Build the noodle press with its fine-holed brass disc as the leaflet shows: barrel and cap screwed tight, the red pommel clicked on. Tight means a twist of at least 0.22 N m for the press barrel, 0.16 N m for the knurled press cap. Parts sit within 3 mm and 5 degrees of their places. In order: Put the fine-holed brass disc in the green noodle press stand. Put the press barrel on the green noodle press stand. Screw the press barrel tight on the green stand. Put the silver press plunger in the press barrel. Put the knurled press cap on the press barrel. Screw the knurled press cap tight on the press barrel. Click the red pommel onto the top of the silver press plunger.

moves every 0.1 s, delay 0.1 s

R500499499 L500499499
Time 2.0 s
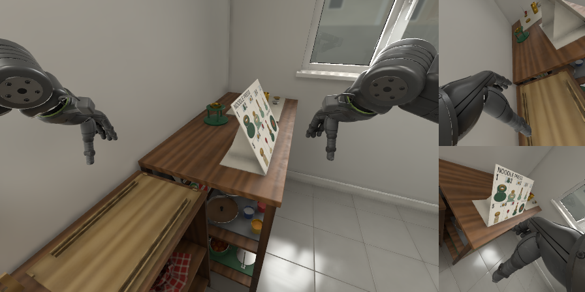C532 R558557344500600500498500600080t513490603i518589604m503589605r489590602l476588586e613534272 L432557340500600500502500400080t513510603i518411604m503410605r489410602l476412586e380535265 E499532

R499500499
R497504498499499500500
R493512498498497500500
R488521497496495501500e498510509
R483530495494493501500e497516513
R477540492491491502500e496521516
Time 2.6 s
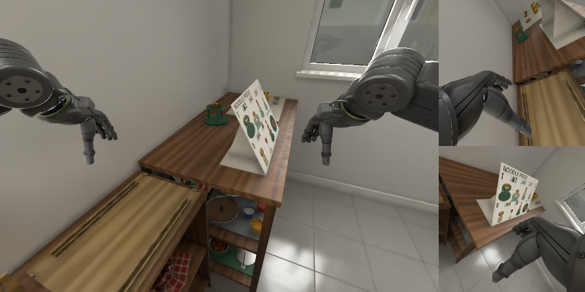C532 R555562343500600497495503600080t513490603i518589604m503589605r489590602l476588586e613535273 L432557340500600500502500400080t513510603i518411604m503410605r489410602l476412586e381535265 E499532

R472548488489489503500e495527518
R467556483487487504500e495534519
R464562478486486505500e494540519
R461566471485485507500e494546517
R459568463484484509500e493552514 Le500501501
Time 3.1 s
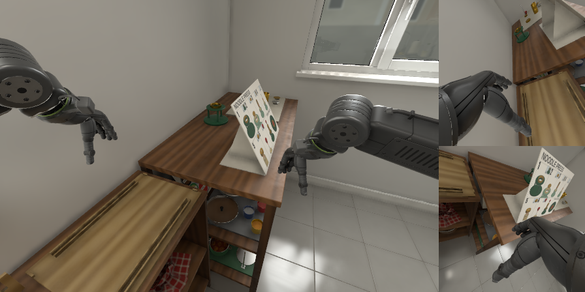C532 R542583337497598480478519596080t513490603i518589604m503589605r489590602l476588586e611546280 L432556340500600500502500400080t513510603i518411604m503410605r489410602l476412586e381534265 E499532

R459567456482484511500e494556509
R459565449481485513500e493560504
R460561443481486515500e493565497
R461555438481488517500e493567489
R464548435481490518500e494567481
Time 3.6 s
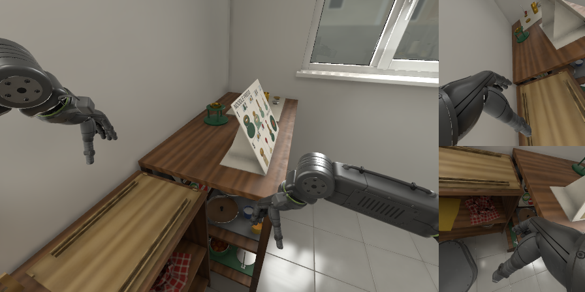C532 R525609317489589455454535581080t513490603i518589604m503589605r489590602l476588586e608569283 L432556340500600500502500400080t513510603i518411604m503410605r489410602l476412586e381535265 E499532

R467541434481492519500e494564474
R471534435482494519500e494560468
R475527437483496518500e494556463
R479520440484498517500e494550459
R482515445484499516500e494544456
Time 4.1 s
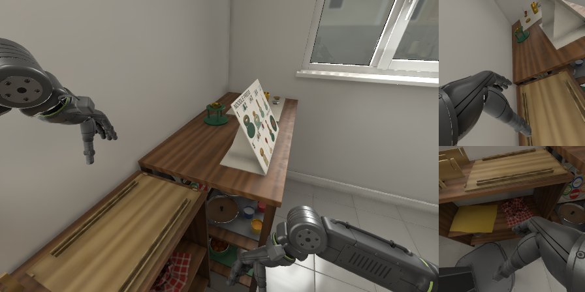C532 R513623293476572435438540567080t513490603i518589604m503589605r489590602l476588586e606594273 L432556340500600500502500400080t513510603i518411604m503410605r489410602l476412586e381535265 E499532

R485510450485501515500e495537456
R488507456487502513500e496530458
R491504462489503511500e496524461
R493502469491503509500e497518465
R495501475492502507500e497513471
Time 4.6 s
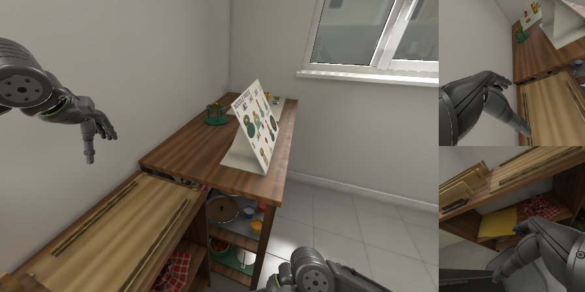C532 R506627272461550423430539560080t513490603i518589604m503589605r489590602l476588586e604609256 L432556340500600500502500400080t513510603i518411604m503410605r489410602l476412586e381535265 E499532

R497500482494502505500e498509478
R498500487e498506485
hold
hold
hold
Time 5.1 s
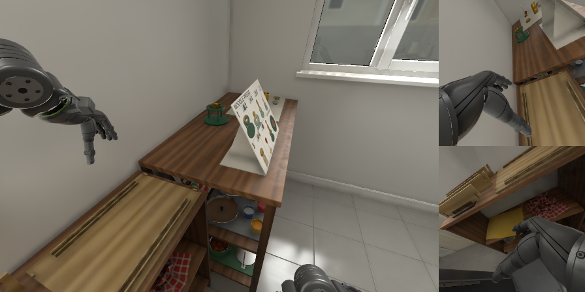C532 R505627266457543420429539559080t513490603i518589604m503589605r489590602l476588586e603613247 L432557340500600500502500400080t513510603i518411604m503410605r489410602l476412586e381535265 E499532

hold
hold
hold
R501499499
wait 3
R500499499
R500496499e500497500 L501496499e500496500
R500491499e500491500 L501491499e500490500
R501484499e500484500 L500484499e500484500
R501478499e500478500 L500477498e500478500
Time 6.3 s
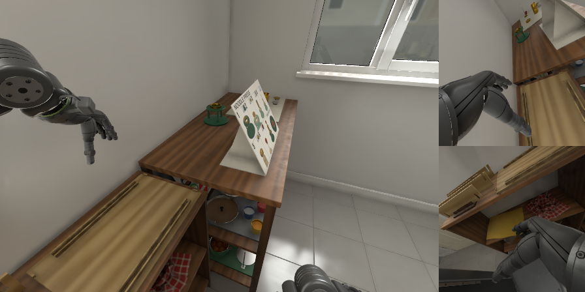C532 R505627266457543420429539559080t513490603i518589604m503589605r489590602l476588586e603612247 L432557340500600500502500400080t513510603i518411604m503410605r489410602l476412586e381534265 E499532

R500472499e500474500 L500472498e500474500
R500467499e500471502 L501466499e501470501
R500465499e500470502 L501465499e502469501
R500467499e500471501 L501467499e501470501
R501470499e500471500 L500469499e501471500
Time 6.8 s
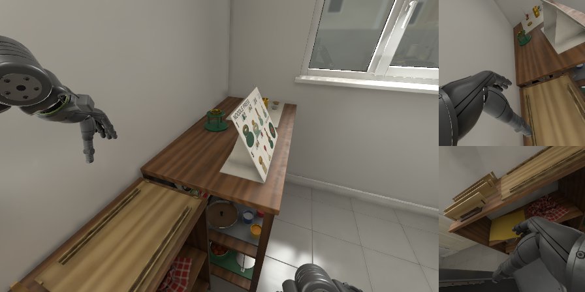C532 R505626266457543420429539559080t513490603i518589604m503589605r489590602l476588586e603613247 L432555340500600500502500400080t513510603i518411604m503410605r489410602l476412586e381534265 E499532

R500471499e500472500 L500471499e500471500
R500471499e500471500 L500471499e500471500
R500471499e500471500 L501470499e500471501
R501470499e500471500 L501470499e500471501
R501470499e500471501 L501470499e501471501
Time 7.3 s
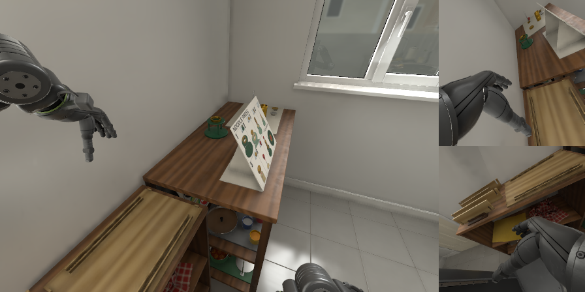C532 R505625266457543420429539559080t513490603i518589604m503589605r489590602l476588586e603612247 L432555340500600500502500400080t513510603i518411604m503410605r489410602l476412586e381533265 E499532

R501472499e500472500 L500471499e500472500
R500472499e500472500 L500471498e500472500
R500472499e500472500 L500471498e500472500
R500472499e500472500 L501472498e500472500
R500471499e500472501 L501471499e501472501
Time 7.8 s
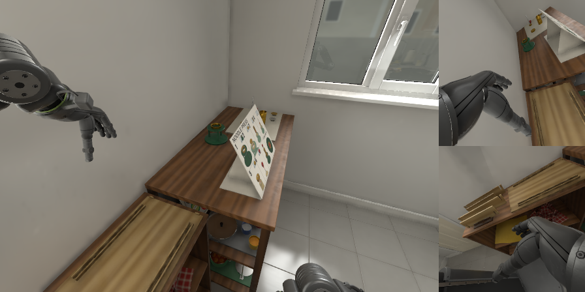C532 R505625266457543420429539559080t513490603i518589604m503589605r489590602l476588586e603611247 L432555340500600500502500400080t513510603i518411604m503410605r489410602l476412586e381533265 E499532

R500472499e500472500 L501472499e500472501
R500472499e500472500 L500471499e500471501
R501471499e500471500 L500471499e500471500
R501471499e500472500 L500471499e500471500
R501473499e500472500 L501473499e500473500
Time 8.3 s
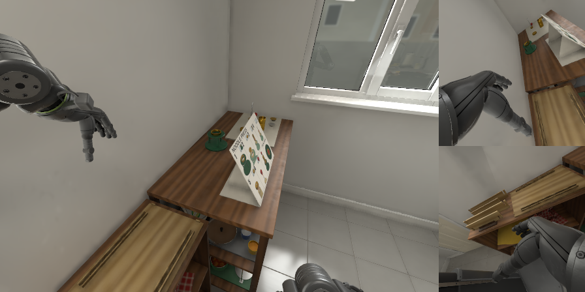C532 R505625266457543420429539559080t513490603i518589604m503589605r489590602l476588586e603613247 L432555340500600500502500400080t513510603i518411604m503410605r489410602l476412586e381534265 E499532

R500478499e499473498 L501477499e499475500
R500483499e499478498 L501483499e499480500
L500489498
hold
hold
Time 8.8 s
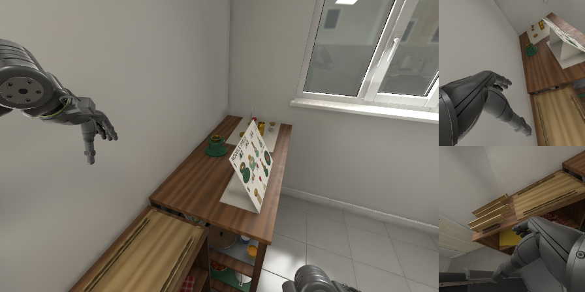C532 R505627266457543420429539559080t513490603i518589604m503589605r489590602l476588586e603613247 L432557340500600500502500400080t513510603i518411604m503410605r489410602l476412586e381535265 E499532

L501498499
hold
hold
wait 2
B503496500
B507490500
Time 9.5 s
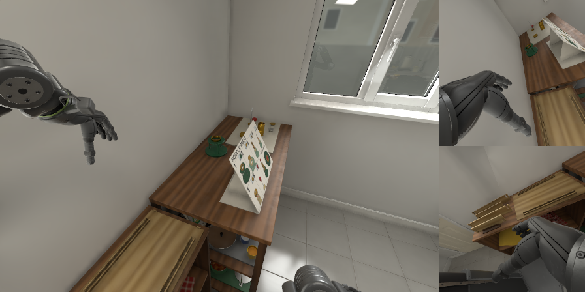C532 R505627266457543420429539559080t513490603i518589604m503589605r489590602l476588586e603613247 L432557340500600500502500400080t513510603i518411604m503410605r489410602l476412586e381535265 E499532

B511484500
B516478500
B520472500
B523467500
B527462500
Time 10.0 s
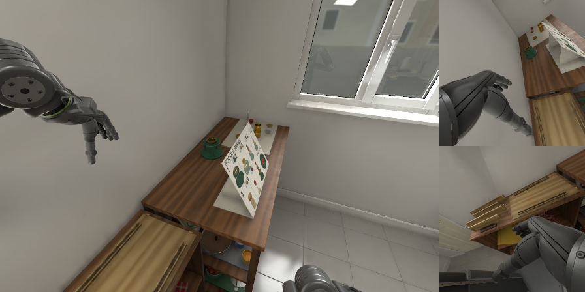C532 R505627266457543420429539559080t513490603i518589604m503589605r489590602l476588586e604613247 L432557340500600500502500400080t513510603i518411604m503410605r489410602l476412586e382535266 E499532

R501499499 B530457500
B533453500
B535450499
B537447499
B538445500
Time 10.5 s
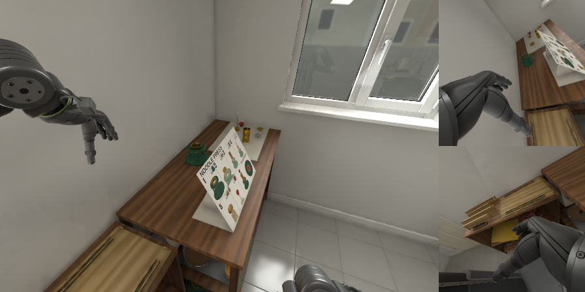C532 R505627266457543420429539559080t513490603i518589604m503589605r489590602l476588586e604613247 L432557340500600500502500400080t513510603i518411604m503410605r489410602l476412586e381535266 E499532

B540443500
B541442500
B541442500
B540443500
B540444500
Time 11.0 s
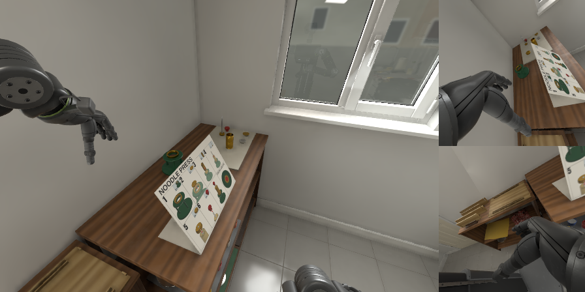C532 R505627266457543420429539559080t513490603i518589604m503589605r489590602l476588586e603613247 L432557340500600500502500400080t513510603i518411604m503410605r489410602l476412586e381535265 E499532

B539446499
B537448499
B534450500
L499499498 B532454500
B529459500
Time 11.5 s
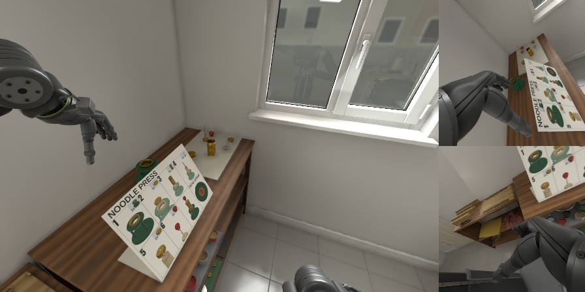C532 R505627266457543420429539559080t513490603i518589604m503589605r489590602l476588586e606613248 L432557340500600500502500400080t513510603i518411604m503410605r489410602l476412586e383535266 E499532

B526463500
R498499498500500500500 B522468500
B519473500
B515479500
B510485500
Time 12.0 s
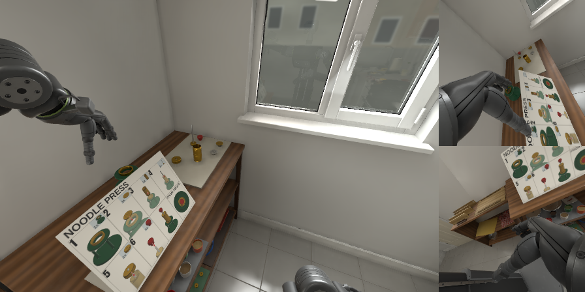C532 R505627265457542420429538559080t513490603i518589604m503589605r489590602l476588586e603613246 L431557340500600500502500400080t513510603i518411604m503410605r489410602l476412586e380535264 E499532

B506492500
hold
B503498500
R498500499 B508496501
B513494502
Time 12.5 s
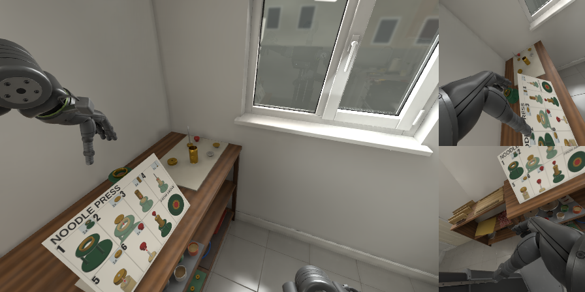C532 R505627265457543420429538559080t513490603i518589604m503589605r489590602l476588586e604613247 L432556340500600500502500400080t513510603i518411604m503410605r489410602l476412586e381535265 E499532

B518492502
B523489503
B528486504
B532484505
B536483505
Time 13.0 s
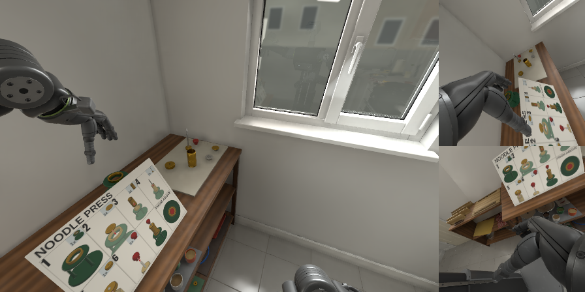C532 R505627266457542420429539559080t513490603i518589604m503589605r489590602l476588586e604613249 L432557340500600500502500400080t513510603i518411604m503410605r489410602l476412586e382535267 E499532

B539481505
B543479506
B547478507
B551476507
B553475507
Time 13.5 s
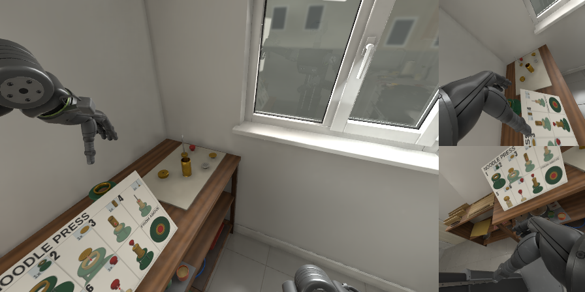C532 R505627266457543420429539559080t513490603i518589604m503589605r489590602l476588586e605613250 L432557340500600500502500400080t513510603i518411604m503410605r489410602l476412586e382535268 E499532

B555474507
B557473508
B559472508
B561471508
B562471508
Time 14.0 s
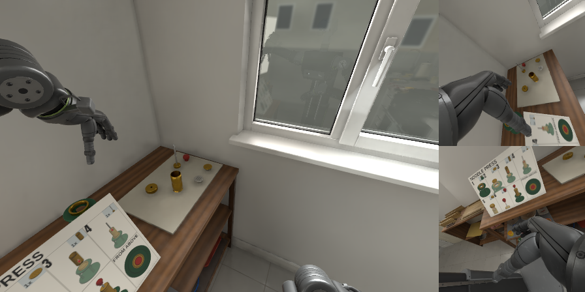C532 R505627266457543420429539559080t513490603i518589604m503589605r489590602l476588586e603613247 L432557340500600500502500400080t513510603i518411604m503410605r489410602l476412586e381535265 E499532

B562471509
B561470509
B561470508
B560471508
B559472508
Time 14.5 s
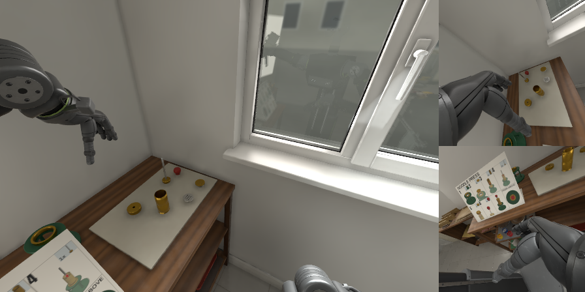C532 R505627266457542420429539559080t513490603i518589604m503589605r489590602l476588586e603613246 L432557340500600500502500400080t513510603i518411604m503410605r489410602l476412586e381535265 E499532

B558473508
B556474508
B553475507
B550476507
B547477506
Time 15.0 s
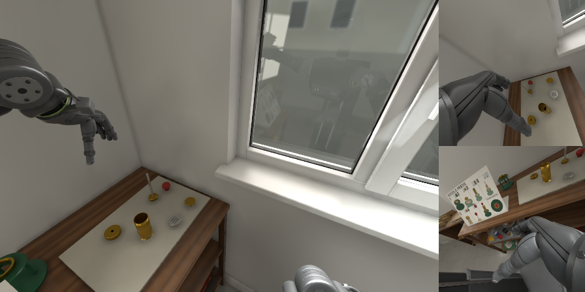C532 R505627265457542420429539559080t513490603i518589604m503589605r489590602l476588586e603613246 L432557340500600500502500400080t513510603i518411604m503410605r489410602l476412586e380535264 E499532

B544479506
B541481506
B537483505
B532484504
B527486504
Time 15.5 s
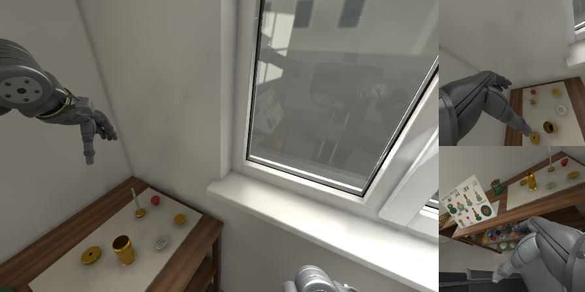C532 R505627265457542420429539559080t513490603i518589604m503589605r489590602l476588586e603613246 L432557340500600500502500400080t513510603i518411604m503410605r489410602l476412586e380535264 E499532

B523489503
B518492502
B513494502
B509496502
hold
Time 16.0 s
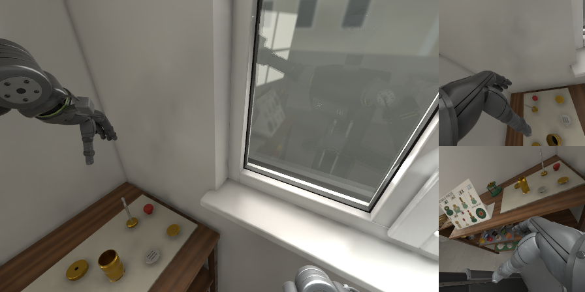C532 R505627265457542420429539559080t513490603i518589604m503589605r489590602l476588586e603613246 L432557339500600500502500400080t513510603i518411604m503410605r489410602l476412586e380535264 E499532

hold
hold
hold
hold
hold
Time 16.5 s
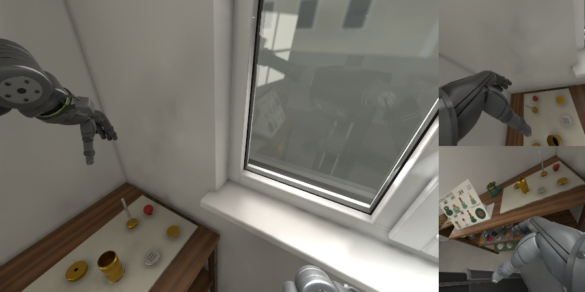C532 R505627266457543420429538559080t513490603i518589604m503589605r489590602l476588586e603613247 L432556340500600500502500400080t513510603i518411604m503410605r489410602l476412586e381535265 E499532

E506502
E527508
E559517
E593527
E618535
